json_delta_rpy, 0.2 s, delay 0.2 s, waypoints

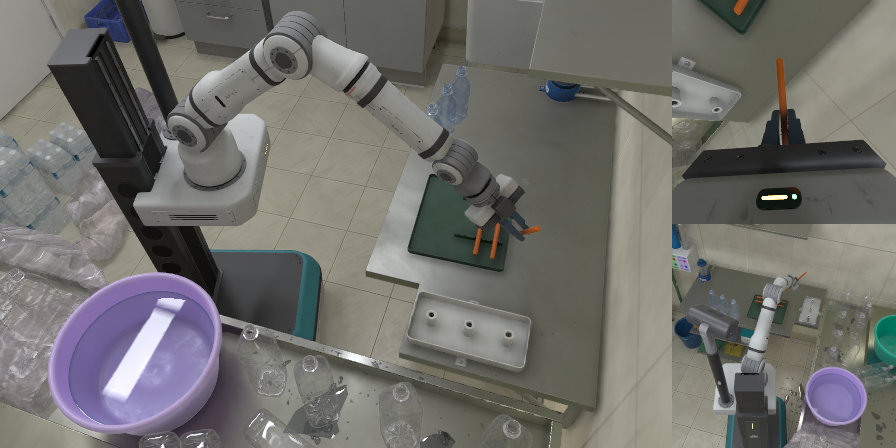R 789 -262 957, 66 -20 -72, 66 61 44, 9. Camera 526 -988 1892, -10 62 -78, 99 7 -8

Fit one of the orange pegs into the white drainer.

{"arm": {"position": {"x": -10.1, "y": -117.2, "z": -4.5}, "rotation": {"roll": -32.4, "pitch": -1.9, "yaw": 11.5}, "grip": 0.00}}
